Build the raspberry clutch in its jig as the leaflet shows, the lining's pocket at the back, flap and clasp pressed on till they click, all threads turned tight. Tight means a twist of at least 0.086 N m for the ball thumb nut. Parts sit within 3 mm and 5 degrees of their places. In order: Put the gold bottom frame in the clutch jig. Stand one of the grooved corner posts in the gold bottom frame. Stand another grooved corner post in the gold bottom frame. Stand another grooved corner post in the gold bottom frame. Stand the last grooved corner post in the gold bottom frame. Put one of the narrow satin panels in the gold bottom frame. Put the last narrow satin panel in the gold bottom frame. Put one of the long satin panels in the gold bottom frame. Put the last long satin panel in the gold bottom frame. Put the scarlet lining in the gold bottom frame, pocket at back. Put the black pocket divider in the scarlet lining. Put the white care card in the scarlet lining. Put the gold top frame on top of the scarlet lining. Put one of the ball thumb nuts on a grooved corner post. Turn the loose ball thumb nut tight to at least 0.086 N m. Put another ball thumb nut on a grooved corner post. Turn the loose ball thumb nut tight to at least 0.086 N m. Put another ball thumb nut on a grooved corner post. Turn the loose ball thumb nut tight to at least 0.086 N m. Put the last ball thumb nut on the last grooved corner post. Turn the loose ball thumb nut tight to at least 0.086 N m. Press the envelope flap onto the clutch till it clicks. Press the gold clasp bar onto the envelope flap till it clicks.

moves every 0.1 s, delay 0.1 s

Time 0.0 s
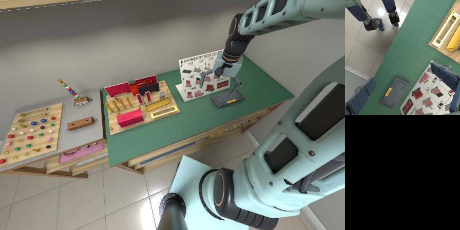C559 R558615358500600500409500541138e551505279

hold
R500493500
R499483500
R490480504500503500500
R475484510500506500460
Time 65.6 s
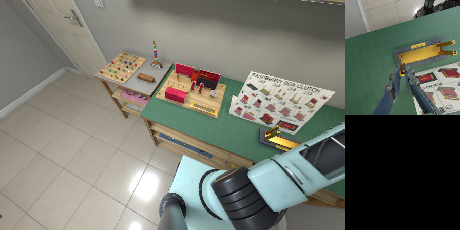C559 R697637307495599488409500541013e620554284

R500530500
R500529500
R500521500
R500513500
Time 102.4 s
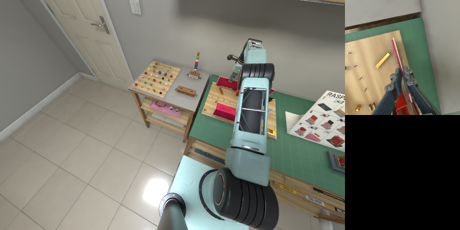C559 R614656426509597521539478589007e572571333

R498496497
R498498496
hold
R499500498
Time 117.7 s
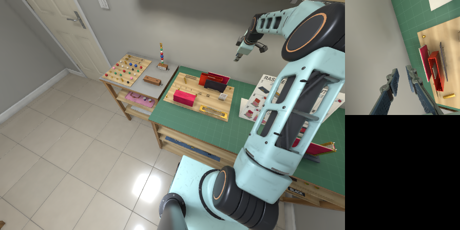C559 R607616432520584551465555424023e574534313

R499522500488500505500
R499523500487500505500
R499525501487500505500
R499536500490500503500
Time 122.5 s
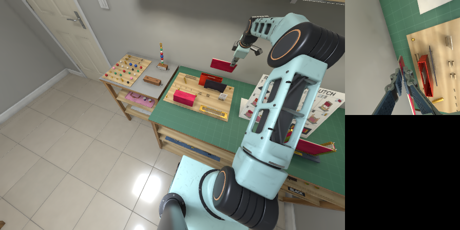C559 R605622430517589542464545418006e575538316

R502435496512500496500
R505438492505502499500
R511454483499510507500
R518467473497520515500
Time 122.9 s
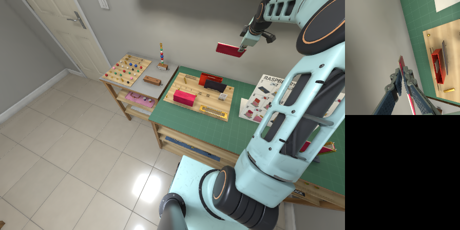C559 R606596428522579557466561429006e571523304

R524483464495527519500
R528493458494530521500
R530498455493532520500
R531499454493534519500
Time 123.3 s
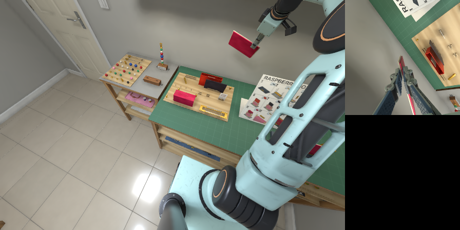C559 R615586414519587545429544445006e573520299

R530499453493535518500
R530500453492535516500
R531500453492536515500
R531500454492536514500
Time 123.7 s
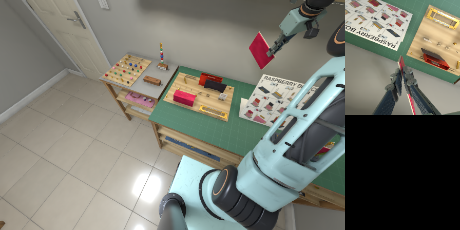C559 R628585394514595527403518486006e577521297

R531499453492536513500
R530499455494535511500
R531499454496537508500
R530499453498537505500
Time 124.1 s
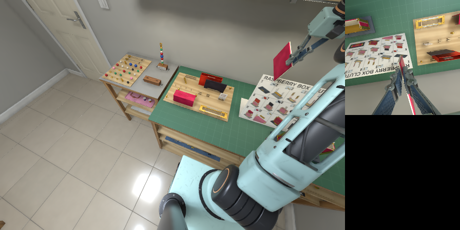C559 R642585374505599512407500537006e584524296

R529498454498536504500
R530498455498536504500
R531499455498537504500
R530498455498535503500
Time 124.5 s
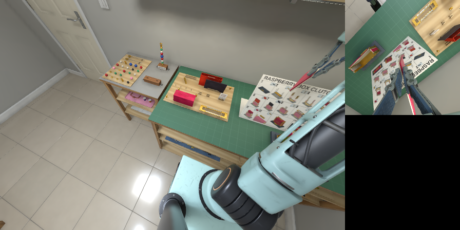C559 R655584354503600507441496581006e587522290

R531498454498536502500
R531498454498536502500
R529500457498536502500
R528505458497536502500
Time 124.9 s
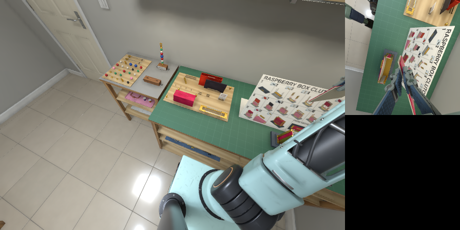C559 R668583334501600503491497600006e592523286

R524517465498530501500
R519530472498523500500
R511546484498512500500
R505558493499504500500
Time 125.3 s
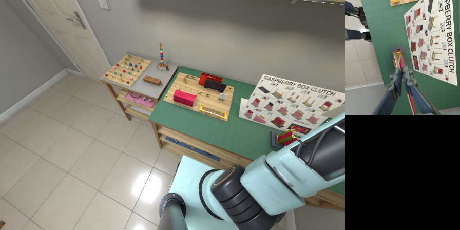C559 R679590318500600500536500593006e598526284

R502562499
R500555501
R499540501
R499525500
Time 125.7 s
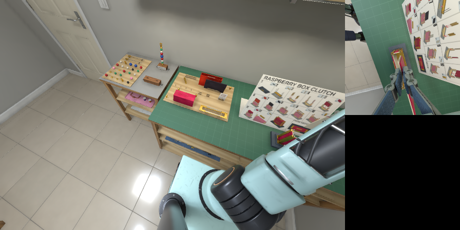C559 R680616316499600499540501592006e600529286

R500511500
hold
hold
hold
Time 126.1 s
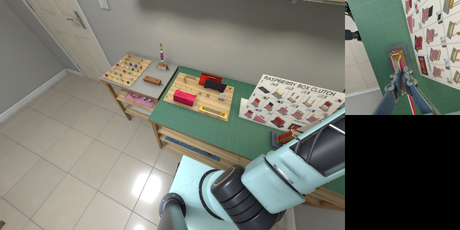C559 R680623317500600499540501592006e601530287

hold
R500502499499500500500
R500504499
R500504500499500500500
hold
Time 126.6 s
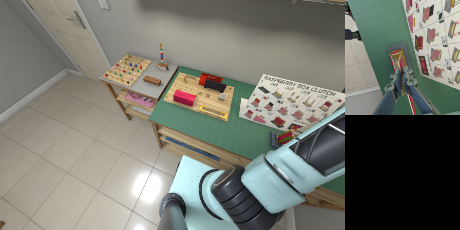C559 R680624316499600498540502592006e601531287

hold
hold
R500501500500501500500
R500503500
R499504500500501500500
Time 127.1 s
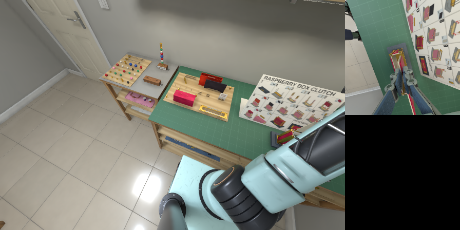C559 R680624316499600498540502591006e601531287

R499504500500500500500
R500504500500499500500
R500506500
R500506500
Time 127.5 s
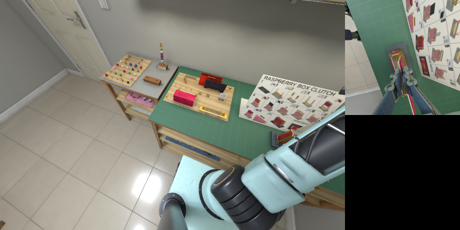C559 R680626316499600498540502592006e601531288

R500506500
R500505500
R500505500
R500505500
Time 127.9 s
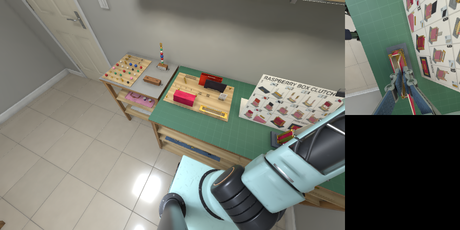C559 R680629316499600498540502592006e602532288

R500504500
hold
hold
R500507500
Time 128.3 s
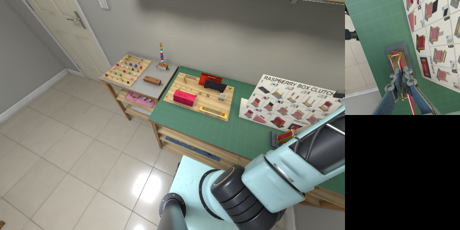C559 R680630316499600498540502592006e602532288

R500515500
R500522500
R500525500
R501527500
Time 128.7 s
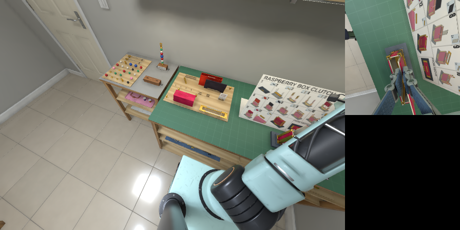C559 R680637316499600498540502592006e603534289

R501526500
R500524499
R500521500
R500516500
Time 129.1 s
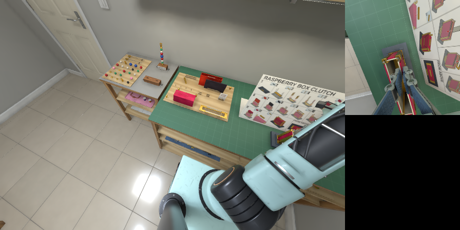C559 R680648316499600498540502592006e606539291

R500510500
R500504500
hold
hold
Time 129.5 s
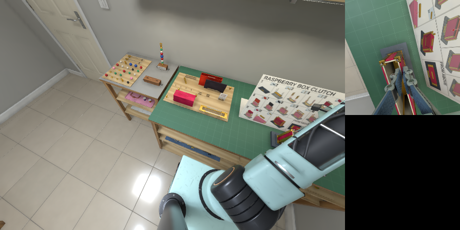C559 R680652316499600498540502592006e607541291

R500501500500500500510
hold
hold
hold
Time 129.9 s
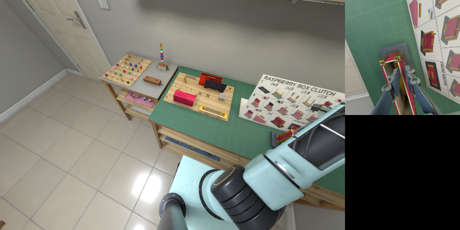C559 R680652316499600498540502592016e607541291

R500494500
R500484500
R500469500
R500453500
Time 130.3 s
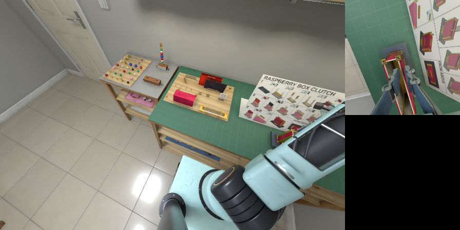C559 R680648316499600498540502592016e606539291

R500442500
R499437500
R495440505
R487445515501500500500
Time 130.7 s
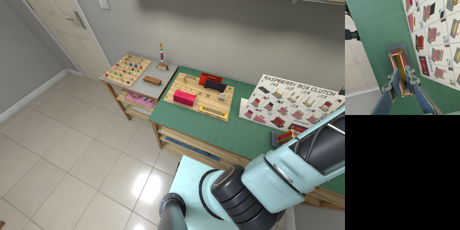C559 R679619317500600498540502592016e599529287

R477459528
R467477540502500500500
R461492548503500499500
R458499551503500499500
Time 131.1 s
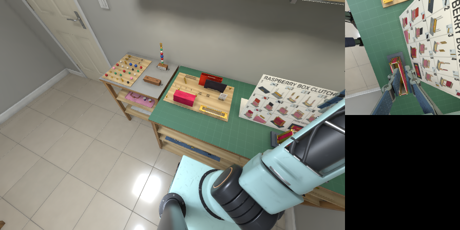C559 R669608330501600501540499592016e592524288

R460500549503500499500
R461501548503500499500
R460501549503500499500
R459501549503500499500
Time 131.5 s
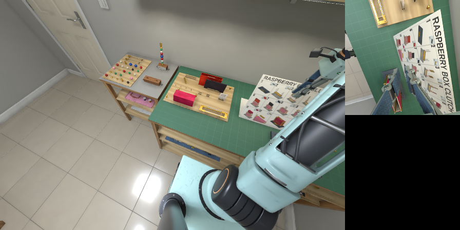C559 R651608352503600505540494591016e582521293

R459500550504500499500
R460500549504500499500
R461500549504500499500
R459501550505500498500
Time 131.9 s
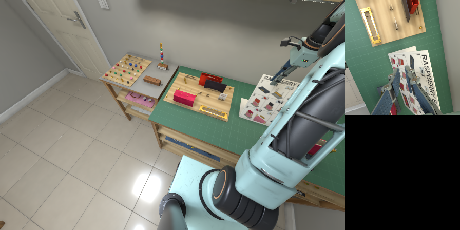C559 R633608373505599510540489591016e574521299

R460501550507500497500
R460500549510500496500
R459500550512500495500
R459500550513500495500
